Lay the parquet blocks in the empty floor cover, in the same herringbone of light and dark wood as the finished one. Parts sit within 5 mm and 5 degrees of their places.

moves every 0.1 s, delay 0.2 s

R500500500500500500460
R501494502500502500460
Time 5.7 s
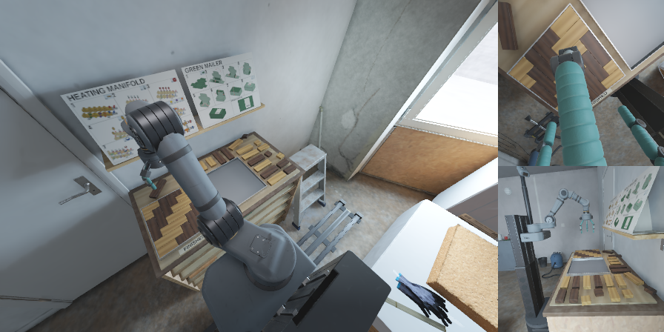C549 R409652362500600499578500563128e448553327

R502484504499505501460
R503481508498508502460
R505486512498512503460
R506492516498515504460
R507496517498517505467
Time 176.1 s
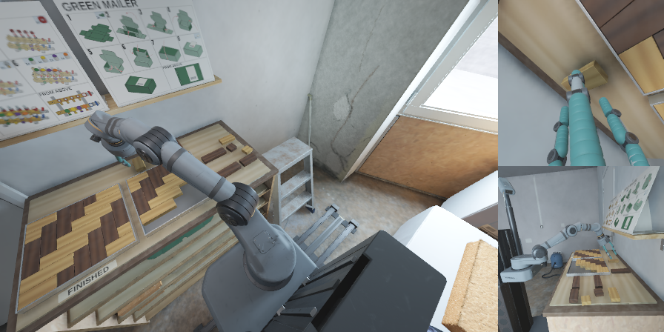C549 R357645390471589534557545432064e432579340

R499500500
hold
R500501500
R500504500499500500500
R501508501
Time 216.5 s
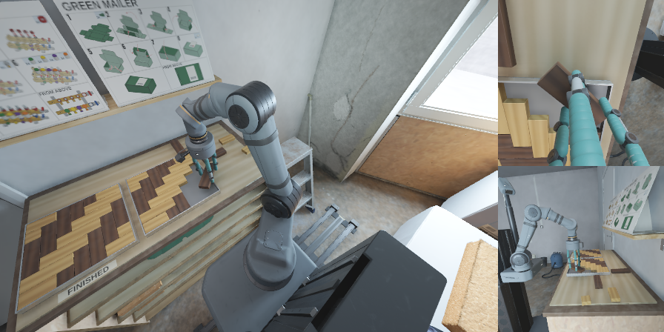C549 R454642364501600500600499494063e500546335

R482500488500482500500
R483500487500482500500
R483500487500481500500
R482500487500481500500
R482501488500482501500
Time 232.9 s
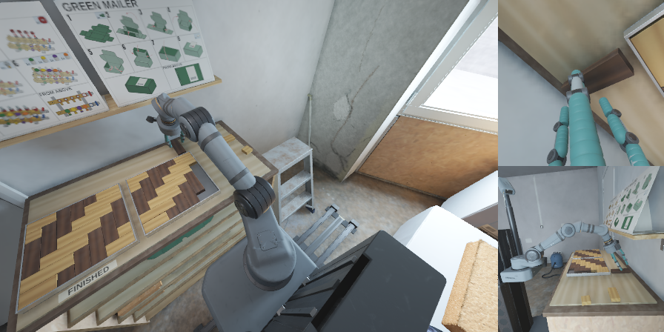C549 R395648428472589535556545430064e458575362

R500504501
R499509501
R499513501499500500500
R500513500
R500508500
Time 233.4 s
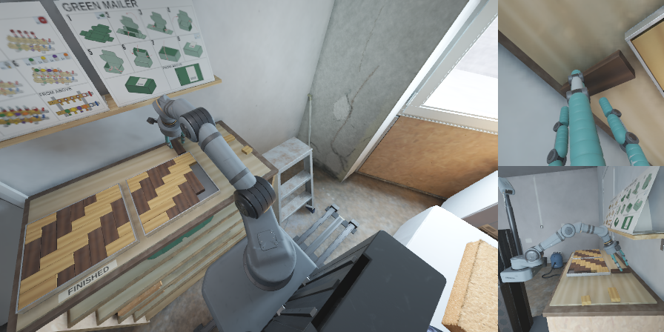C549 R395650428472589535556545430064e458576362

R500504500
hold
hold
R500500500500500500486
hold
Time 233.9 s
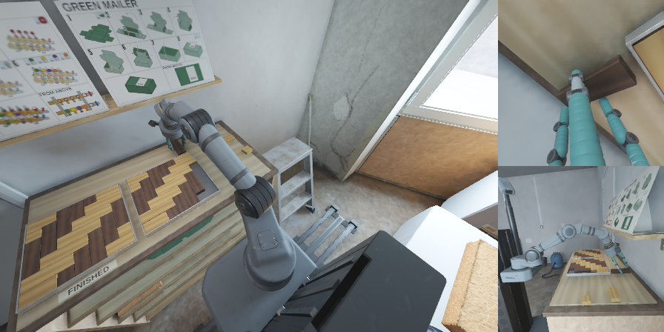C549 R395654428472589535556545430064e458577363

hold
hold
R500499500500500500489
R500495500
R500488500
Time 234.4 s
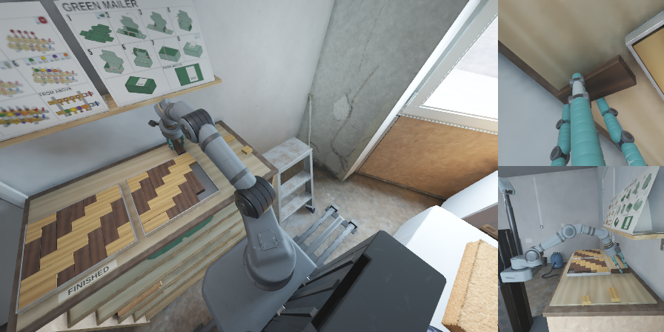C549 R395654428472589535555545430053e458577363

R501480499
R503476496
R511477487e514481490
R520480477e524473485
R528487468e532468479
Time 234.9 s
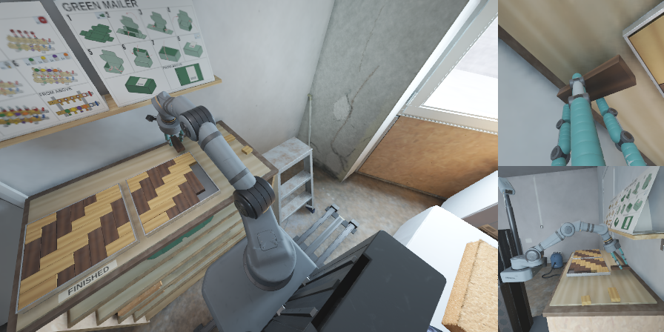C549 R396645427472589535555545430052e459574361

R532494463e535468476
R533500461e534472476
R533501461499500499500e533476476
R533501461
R533500461
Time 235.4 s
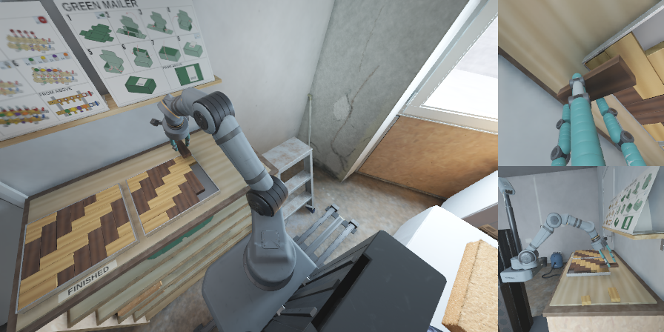C549 R411641409471589536555546430052e475558350

R532501461
R532502462
R529506466
R524509472499500500500
R516511481
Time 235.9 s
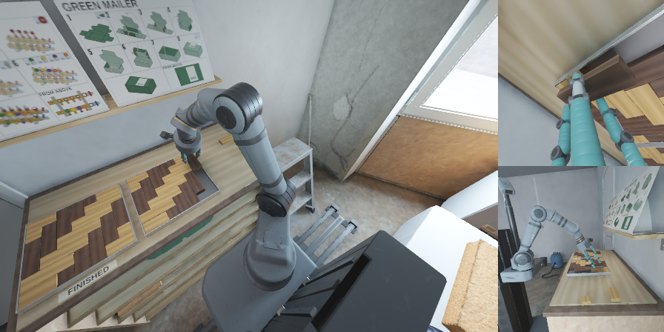C549 R429641389472589536555546430052e493547337

R509511489
R503508495
hold
hold
R500499500
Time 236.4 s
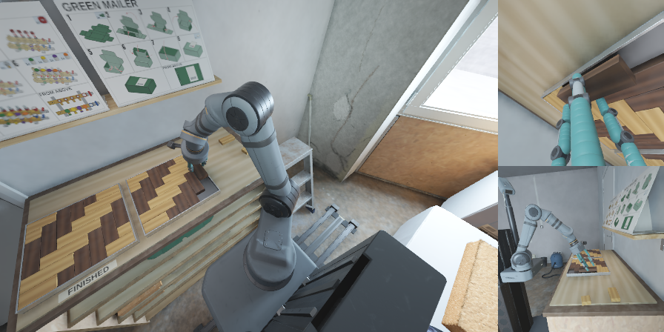C549 R435646382472589536555546430052e499545333

hold
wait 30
R500502500503500495500
R500503500505499491500
R498505499505500491500
R499507499504500494500
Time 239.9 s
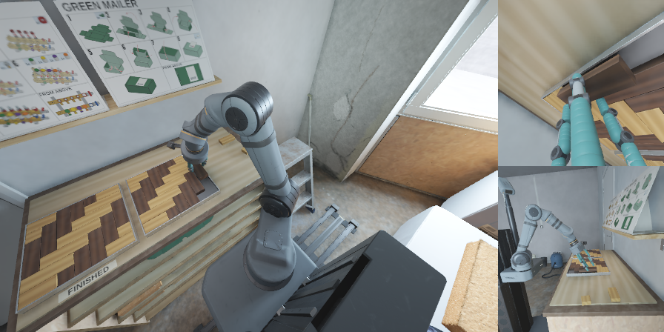C549 R435646382474589537556545431052e497545333

R498505498
R498502498
R498501498500500501500
R499503500498500502500
R501503501496500504500
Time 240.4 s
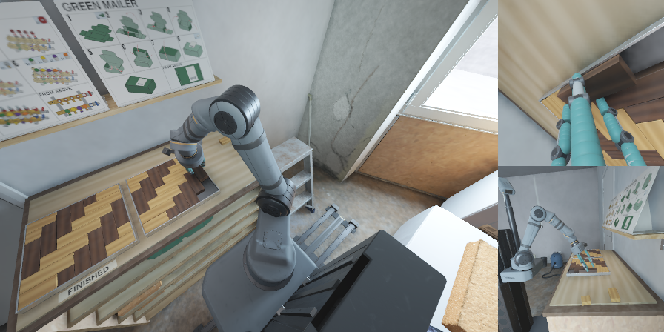C549 R434648381482589542561544434052e491547332

R502503502495500506500
R502502503495500507500
R501502503496500505510
R500502502498500503509
hold
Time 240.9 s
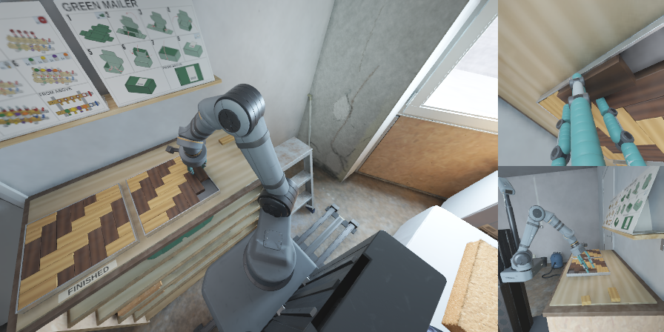C549 R434650381476590537558544431052e495547334

hold
hold
hold
R501495501
R503489502500500499500
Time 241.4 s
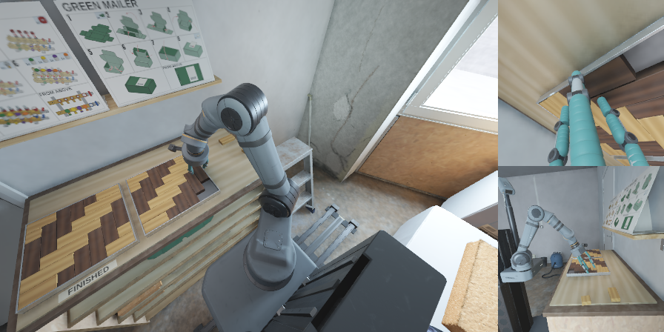C549 R435650382472590534556544430061e495547335

R509486507500500499503
R517486512499499499500
R527490519497498498500
R535494525497497497500
R540499529497497497500
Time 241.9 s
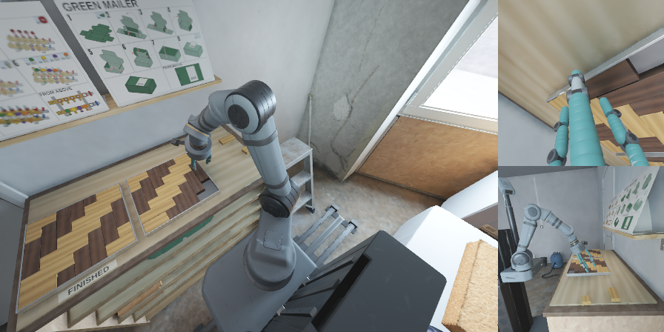C549 R440644386473590533557543430064e500545334

R543501530497497497500
R545501531496497497500
R545501531496497496500
R544501531497496496500
R544501531497496496500
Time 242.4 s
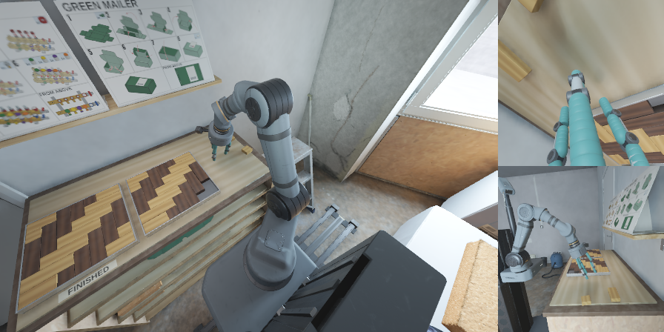C549 R461644402476594525563534430064e510546341

R545502531497497496500
R543503530497497496500
R538506527498497496500
R532508523498498497500
R522511515499499498500
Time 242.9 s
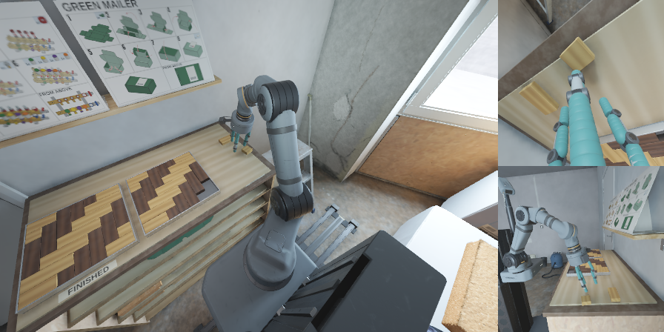C549 R484645418481597517569526433064e517551352

R513511509
R505507504500500499500
R501502501500500499500
hold
hold
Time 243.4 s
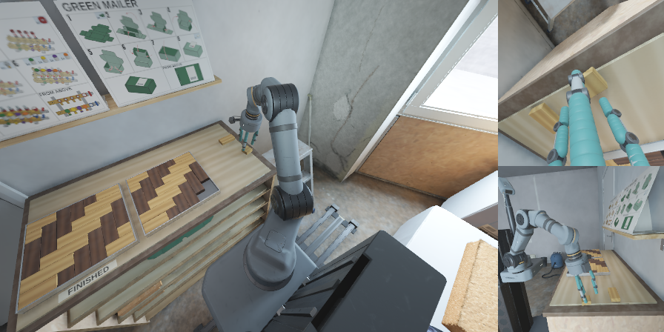C549 R493649424483597515571523433064e520556360

R499503499
R497508498499500499500
R498511499e500506503
R499510500
R501507500
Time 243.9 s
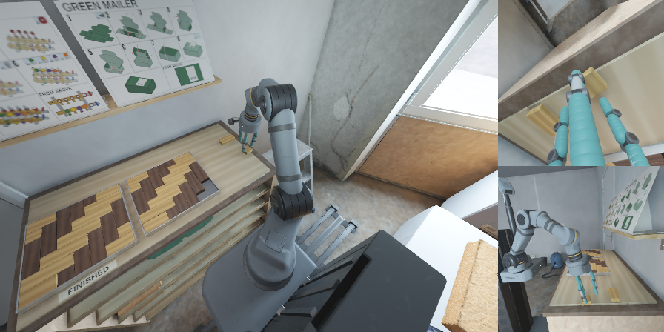C549 R492651423484598514571521433064e519556360

hold
hold
hold
R501500500500500500486
hold
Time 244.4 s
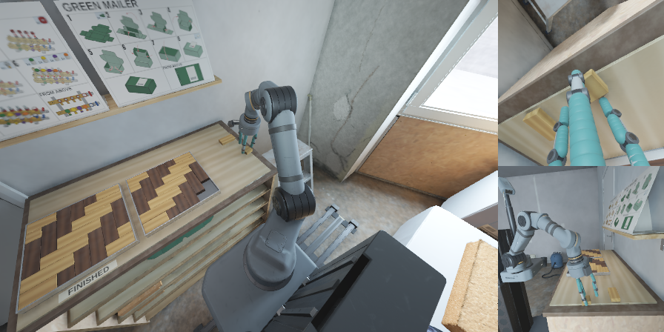C549 R492654424485598514571521433064e519558361

hold
hold
hold
hold
R500498500500500500489
R500493500
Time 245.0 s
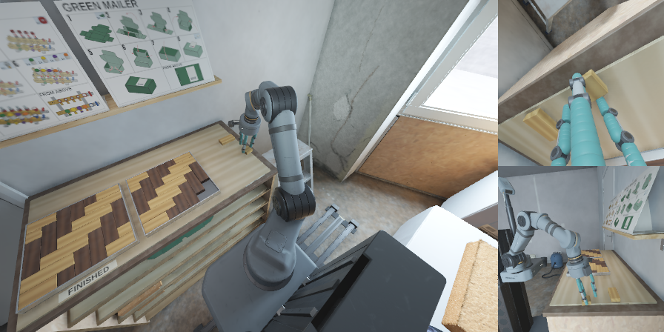C549 R492654424485598514571521433053e519558361

R499485499
R498478498
R493476491
R485478481500501500500
R477484470500502500500
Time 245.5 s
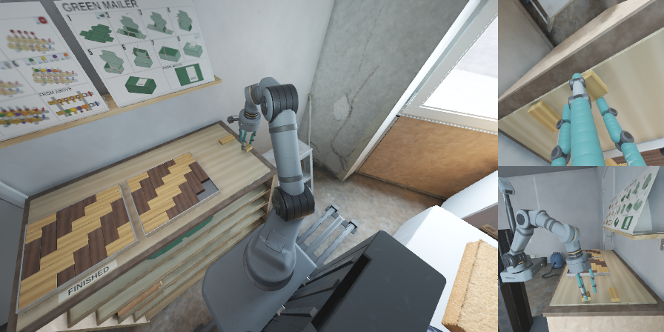C549 R491647423484598514571521433052e519556359

R471492463500503500500
R469498460500503500500
R469500460499503500500
R469500460499503501500
R468500460499502501500
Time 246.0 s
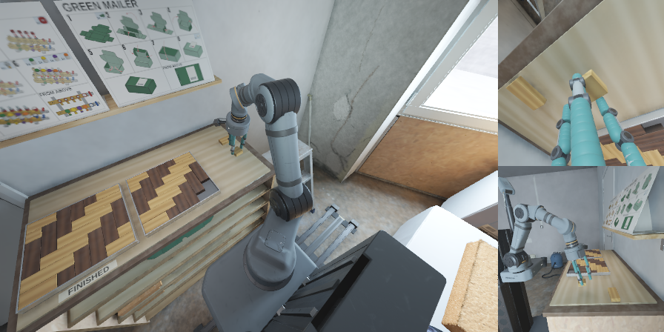C549 R478641405485598517568522430052e516548346

R468500460499502500500
R469500460499503500500
R469501459499503500500
R469501459500503501500e492498486
R471503462500503501500
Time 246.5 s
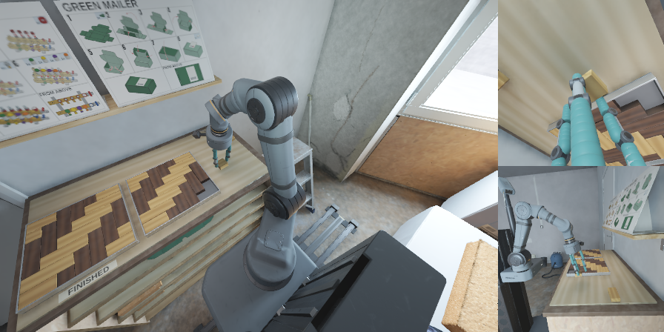C549 R462641384486598517564522427052e511543335

R475506467
R480509476499501500500
R487511484499501500500
R494509492
hold
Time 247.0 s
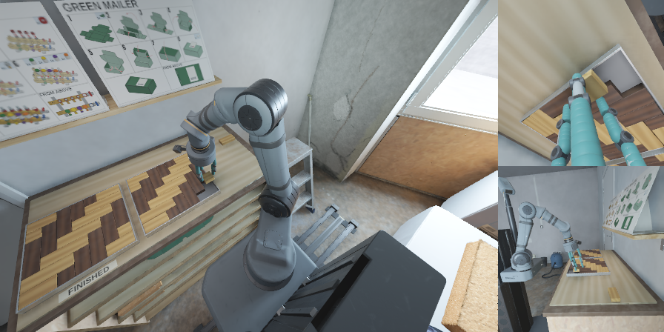C549 R449645367486597518561522424052e505542329

R500501500
R500500500
hold
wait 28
R500501499502500495500
R500503498504500491500
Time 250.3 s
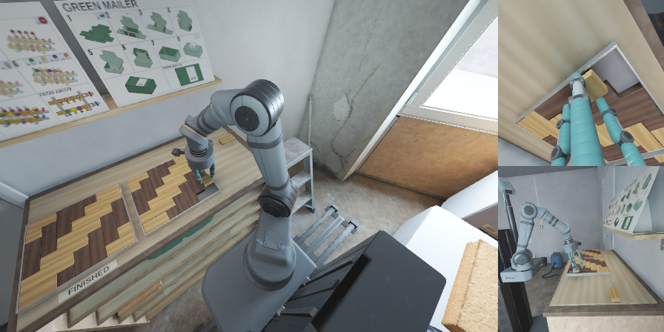C549 R448646365486597518561522424052e503543329

R499505498505500491500
R499507498504500494500
R499505498503500497500
R498502498501500499500
R498502499499500501500
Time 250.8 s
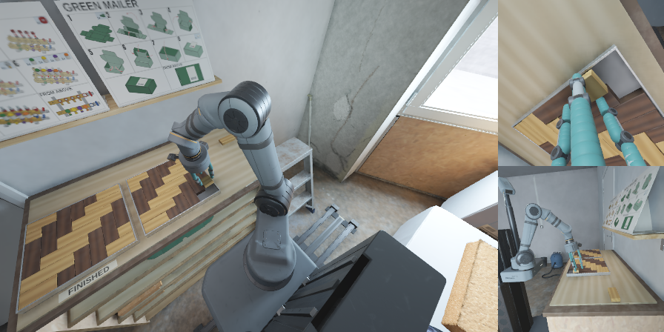C549 R448648365496597523563520425052e497544329

R500503500498500503500
R502503502496500505500
R501503502495500506500
R501504503495500506500
R501506503496500505510
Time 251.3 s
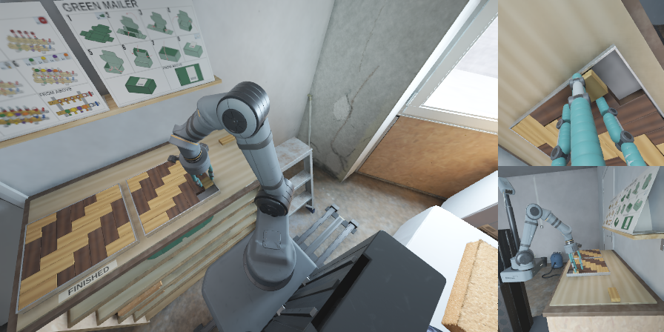C549 R448650364494597522563521425052e497544330

R501504502498500503509
hold
hold
hold
hold
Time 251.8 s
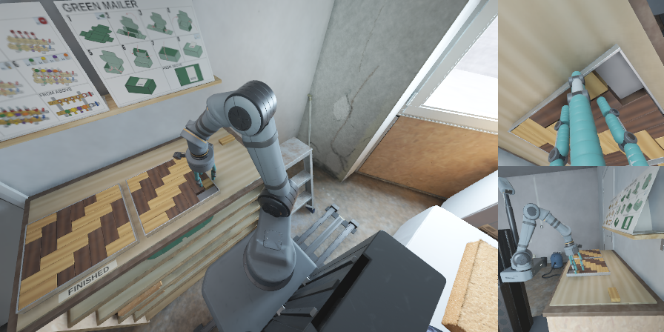C549 R448652365487598516561521424061e500544331

R500496500500500500540
R501490503500500500540
R502486512501500500540
R504485522501501500540
R505489533501501501540
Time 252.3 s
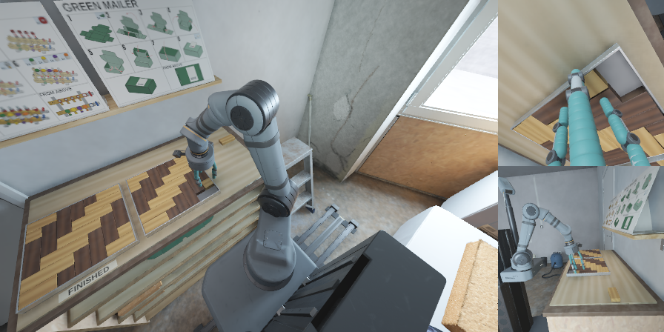C549 R448649366487598516561521424071e501544331

R507494542502500501500
R508497549502500501500
R509499553503500501500
R509500555503500502500
R510499555503500502500
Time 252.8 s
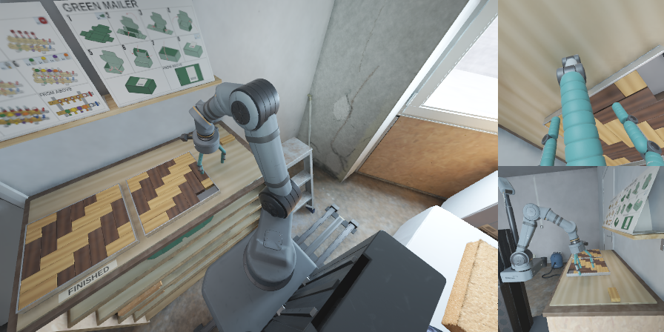C549 R451645387485597518561523424114e502545338

R510499555503501502500
R509499554503501502500
R509499554503500502500
R509499554504500502500
R508500554
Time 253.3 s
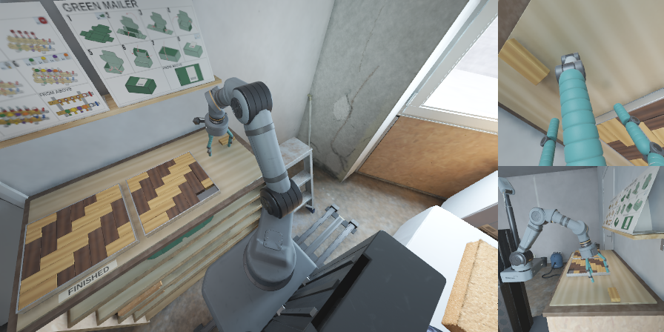C549 R456644416482596521560528425115e500552353

R508501553503500501500
R507506548503500502500
R506510540503501502500
R504512527503501501500
R501511515
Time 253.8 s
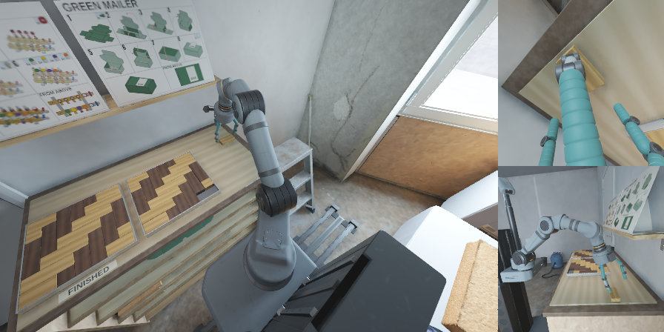C549 R460645441480595524559532426115e499565370

R500507506
hold
hold
hold
R498504499
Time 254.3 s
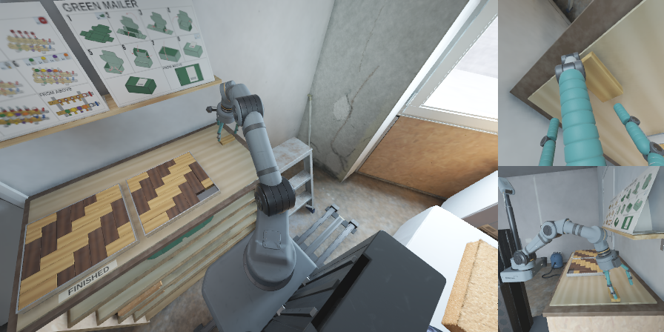C549 R461650449479594527558534426115e498571375

R497508499499499499500
R498510499
R499509500500500500500
R500506500
R501503500
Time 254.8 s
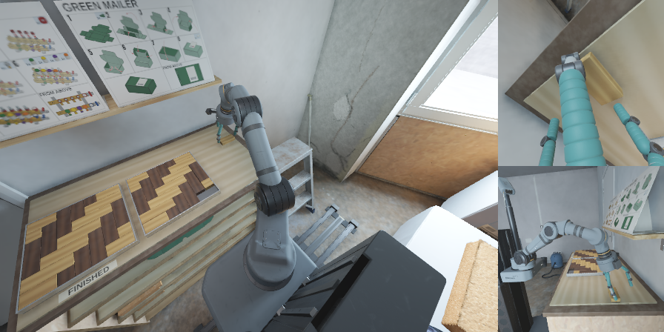C549 R460653449480594526559533426115e497572376

hold
hold
R500500500500500500487
hold
hold
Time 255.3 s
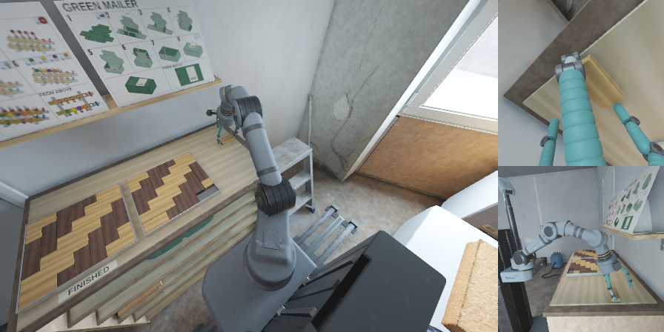C549 R460654449479594526559533426115e497572376

hold
R499499500500500500489
R499494500
R500488499
R500480497
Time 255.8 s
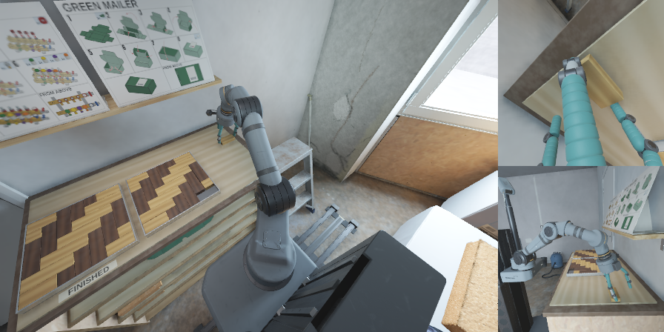C549 R460654449479594526559533426105e497572376

R500475492e503491492
R497476479
R495482463
R494490451
R493496446
